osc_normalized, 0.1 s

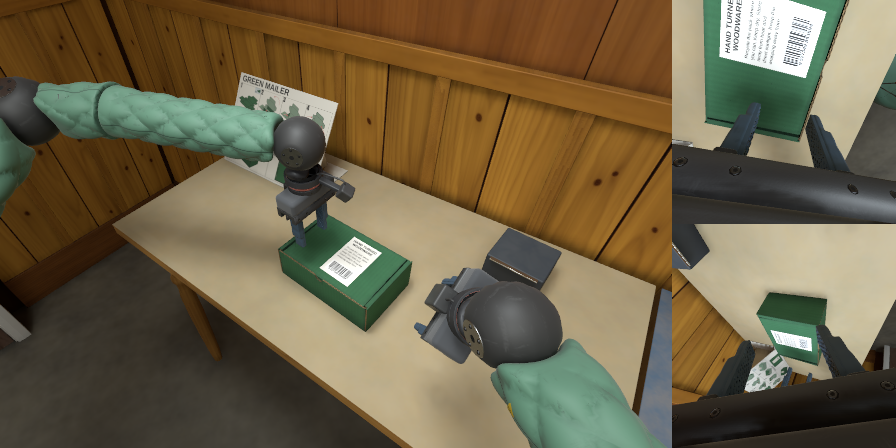R 717 -257 199, 44 47 -76, -88 6 -47, 70. L 772 38 147, 3 -1 -100, -100 7 -3, 52. Base. Camera 361 -347 697, 57 45 -69, 60 -80 -2

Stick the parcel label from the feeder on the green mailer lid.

[0.000, 0.000, 0.000, 0.000, 0.000, 0.000, -0.26, -0.018, 0.142, 0.057, 0.000, 0.000, 0.000, -0.52, 0.000, 0.000, 0.000]
